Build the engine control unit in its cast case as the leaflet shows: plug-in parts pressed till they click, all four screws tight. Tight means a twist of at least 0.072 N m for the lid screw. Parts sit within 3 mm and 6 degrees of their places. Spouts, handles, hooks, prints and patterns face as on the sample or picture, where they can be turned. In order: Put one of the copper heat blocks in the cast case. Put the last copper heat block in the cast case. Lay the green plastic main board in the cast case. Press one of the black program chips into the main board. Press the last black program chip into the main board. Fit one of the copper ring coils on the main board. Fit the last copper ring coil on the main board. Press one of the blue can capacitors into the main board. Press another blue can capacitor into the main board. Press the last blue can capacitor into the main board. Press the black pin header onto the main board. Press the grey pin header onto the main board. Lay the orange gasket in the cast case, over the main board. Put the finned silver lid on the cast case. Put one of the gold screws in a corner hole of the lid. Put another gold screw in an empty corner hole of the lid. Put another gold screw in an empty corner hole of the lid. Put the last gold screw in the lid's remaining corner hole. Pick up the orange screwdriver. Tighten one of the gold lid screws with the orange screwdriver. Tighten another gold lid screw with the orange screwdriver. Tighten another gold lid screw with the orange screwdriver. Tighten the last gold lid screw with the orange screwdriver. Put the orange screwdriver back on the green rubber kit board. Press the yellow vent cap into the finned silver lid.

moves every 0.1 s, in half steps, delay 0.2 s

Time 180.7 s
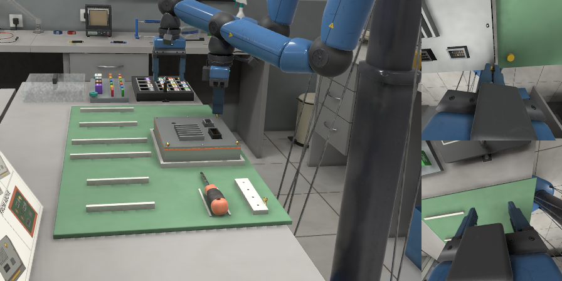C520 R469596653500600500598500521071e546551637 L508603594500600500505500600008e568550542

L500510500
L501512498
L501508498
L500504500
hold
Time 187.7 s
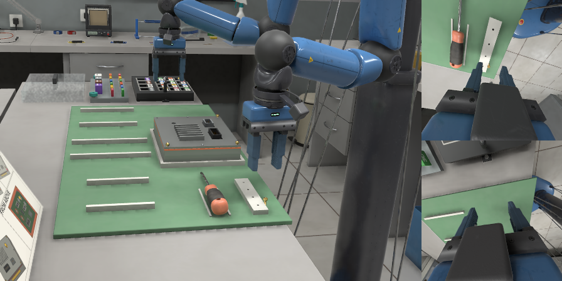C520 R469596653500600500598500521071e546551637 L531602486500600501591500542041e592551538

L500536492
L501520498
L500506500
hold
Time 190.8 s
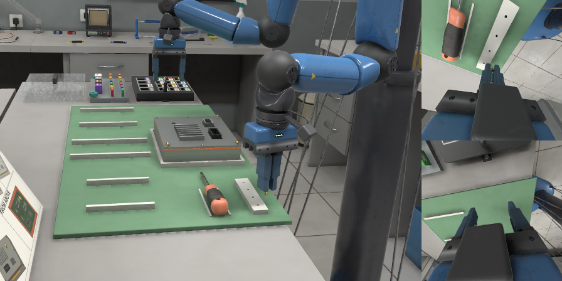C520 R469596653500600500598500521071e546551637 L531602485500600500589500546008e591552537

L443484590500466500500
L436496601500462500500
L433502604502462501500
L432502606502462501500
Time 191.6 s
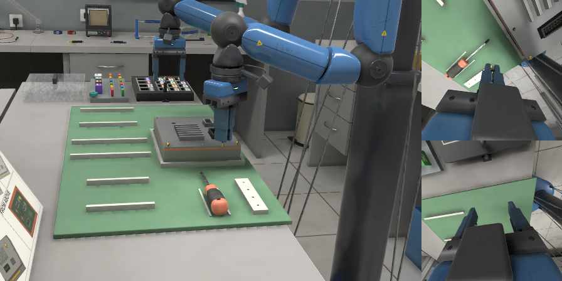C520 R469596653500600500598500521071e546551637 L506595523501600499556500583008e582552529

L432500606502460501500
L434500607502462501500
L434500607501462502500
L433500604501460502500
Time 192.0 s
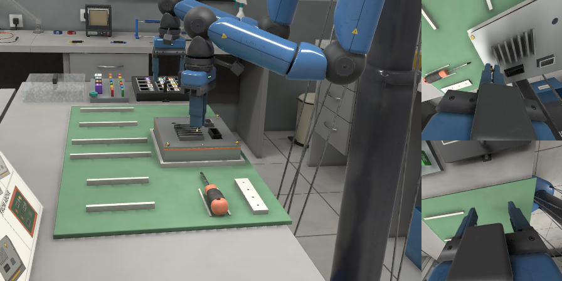C520 R469596653500600500598500521071e546551637 L491595546501600500529500596008e566551533

L433500604502460501500
L433500604502462501500
L436500599502464501500
L443502588502466501500
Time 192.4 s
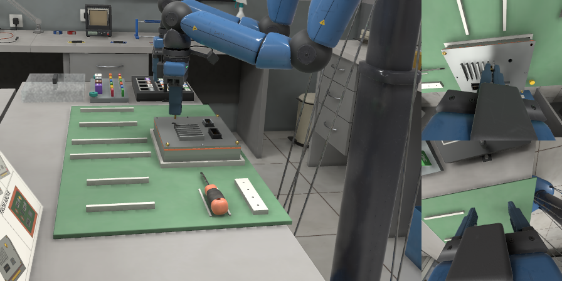C520 R469596653500600500598500521071e546551637 L477595569501600500500500600008e549545543

L464512559500478500500
L484522529500490500500
L495516511501496502500
L498504501501498502500
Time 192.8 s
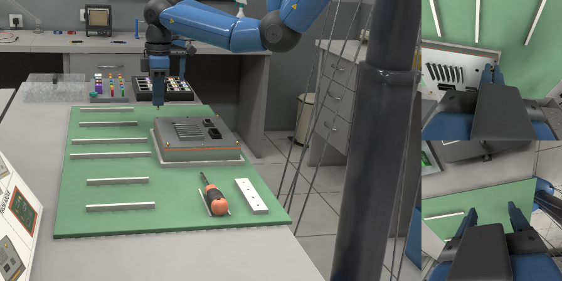C520 R469596653500600500598500521071e546551637 L467598585501600500480501598008e538538550

L501500498
hold
hold
hold
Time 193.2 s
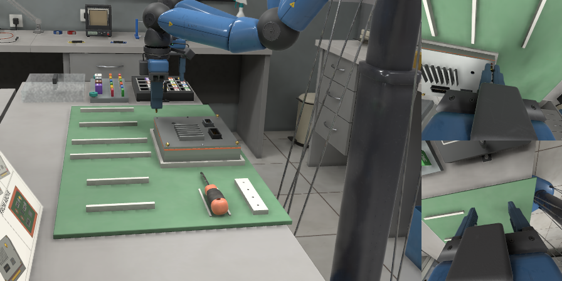C520 R469596653500600500598500521071e546551637 L467598585500600500479500598008e539538550

hold
hold
hold
L502506501
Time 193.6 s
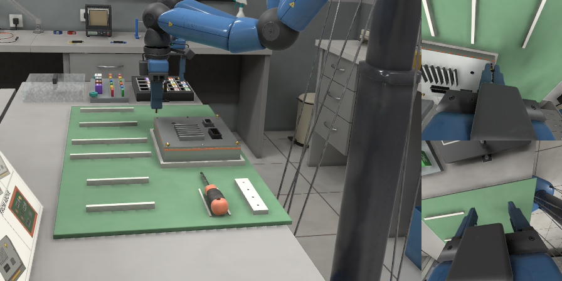C520 R469596653500600500598500521071e546551637 L466598585500600500479500598008e539538550

L503512503
L503514503
L502512501
L501512498
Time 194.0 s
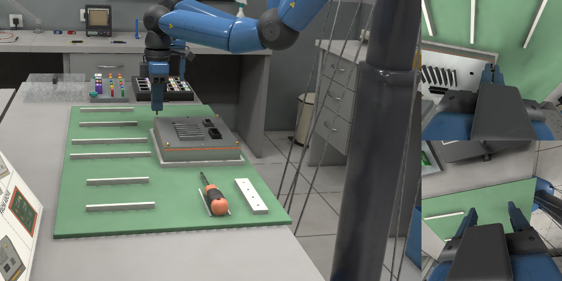C520 R469596653500600500598500521071e546551637 L467601586500600500479500598008e539539551

L501512498
L500506500
hold
hold
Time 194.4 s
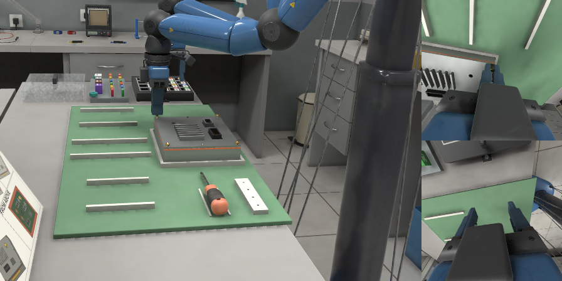C520 R469596653500600500598500521071e546551637 L467603585500600500479500598008e539539550

L500504500
L500508500
L500510500
L500510500
hold
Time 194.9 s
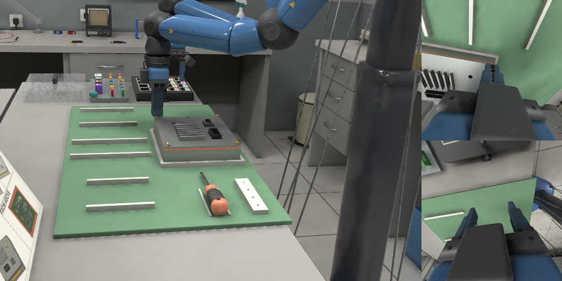C520 R469596653500600500598500521071e546551637 L467604586500600500479500598008e538538551

hold
hold
L500500500500548500500
L500500500500594500500
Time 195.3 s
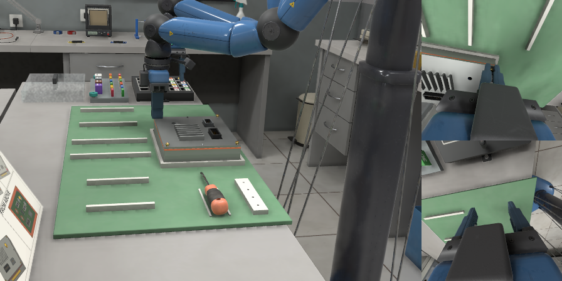C520 R469596653500600500598500521071e546551637 L467605585500600500479500598008e538538551

L500500500500610500500
L500500500500612500500
L500500500500612500500
L500500500500612500500
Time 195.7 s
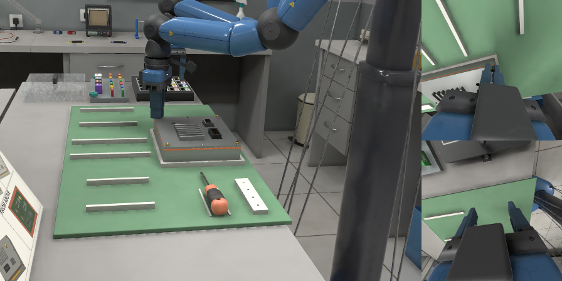C520 R469596653500600500598500521071e546551637 L467605586500600500544500590008e538538551

L500500500500612500500
L500500500500612500500
L500500500500610500500
L500500500500612500500
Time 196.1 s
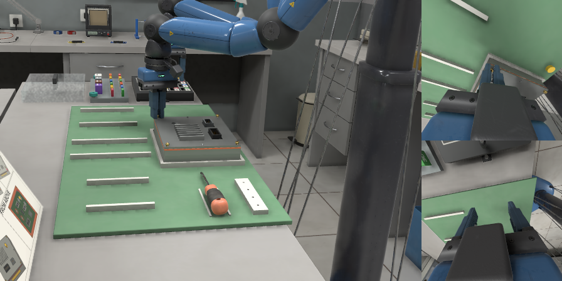C520 R469596653500600500598500521071e546551637 L467605586500600500597500526008e538538551

L500500500500612500500
L500500500502612501500
L500500500502612501500
L500500500500612500500
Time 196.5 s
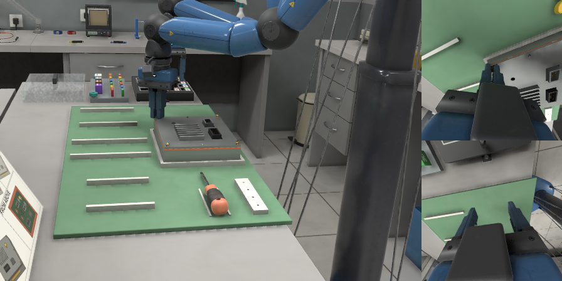C520 R469596653500600500598500521071e546551637 L467605586500600500583500445008e538538551

L500500500500612500500
L498500499502604501500
L498500499502564501500
L498500499500522500500
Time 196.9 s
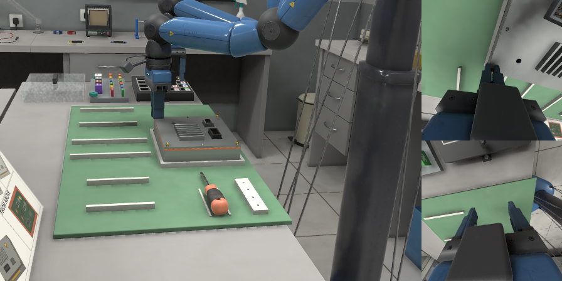C520 R469596653500600500598500521071e546551637 L467605586500600500514500401008e538538551

hold
hold
L500500500499498502511
hold
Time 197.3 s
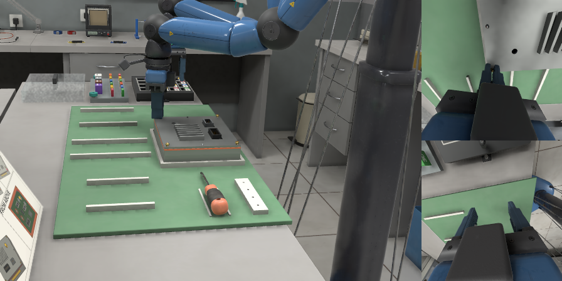C520 R469596653500600500598500521071e546551637 L467605585501600500495500400008e538538551

L500500500500500500500
hold
hold
L500500500
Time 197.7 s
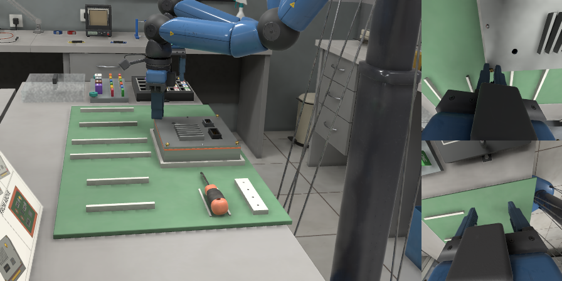C520 R469596653500600500598500521071e546551637 L467605585500600500495500400019e539538551

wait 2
L501484498500498500500
L504470493500494500540
L512468472500484500540
L523474446500472500540
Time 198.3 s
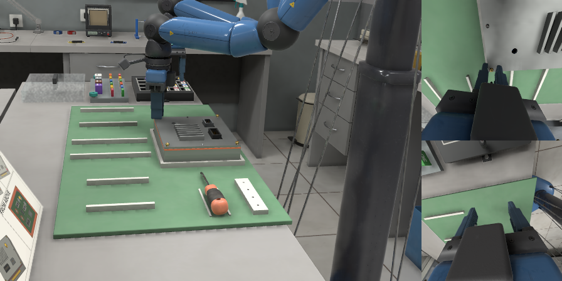C520 R469596653500600500598500521071e546551637 L467603585500600500496500400019e539539550

L533486422500456500540
L540496403500446500533
L542500395500442500500
L542502395500440500500
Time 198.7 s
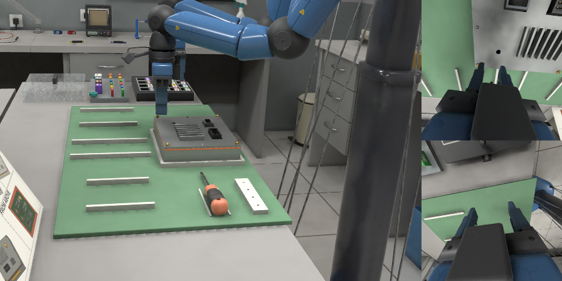C520 R469596653500600500598500521071e546551637 L474599569500600500528500404056e549545541

L542502397499440498500
L542500397499440498500
L542500397498440499500
L542500395498442499500
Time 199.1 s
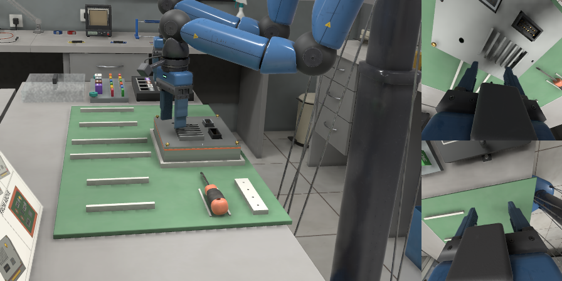C520 R469596653500600500598500521071e546551637 L482599549500600501563500422060e561550533

L542500395500442500500
L542502397500442500500
L540502397498440499500
L540500397498440499500
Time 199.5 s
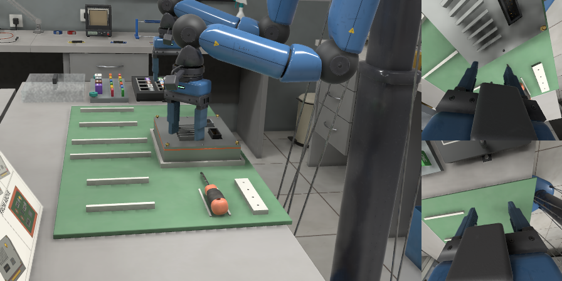C520 R469596653500600500598500521071e546551637 L491599526500600501591501458060e572552529

L542500397499442498500
L539504401499446498500
L529516423498458499500
L520530449498472499500
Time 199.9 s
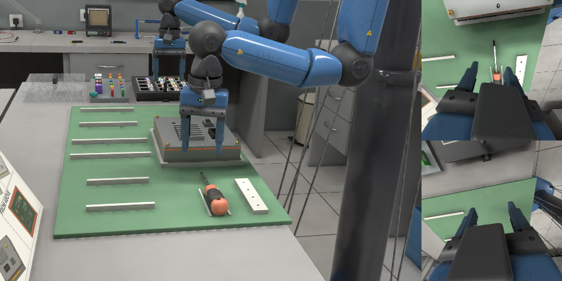C520 R469596653500600500598500521071e546551637 L501599503500600501600500502060e576552527

L509538473498486499500
L502536492498494499500
L500520500
L500506500
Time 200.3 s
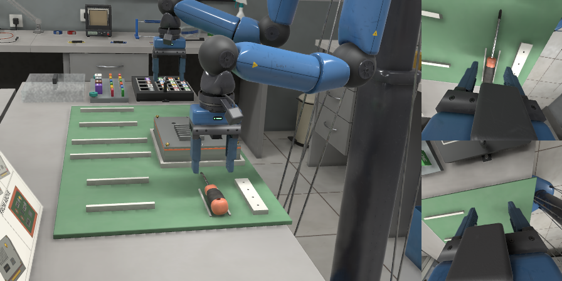C520 R469596653500600500598500521071e546551637 L504606494500600501598500520060e577552527

hold
hold
hold
hold
hold
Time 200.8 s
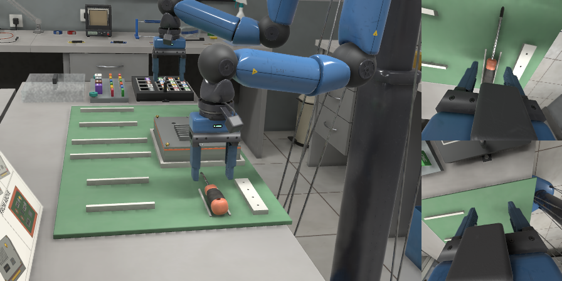C520 R469596653500600500598500521071e546551637 L504607494500600500598500521060e577552527

L499510502500500500488
L499520504
L499526502
L500530500
L500528500
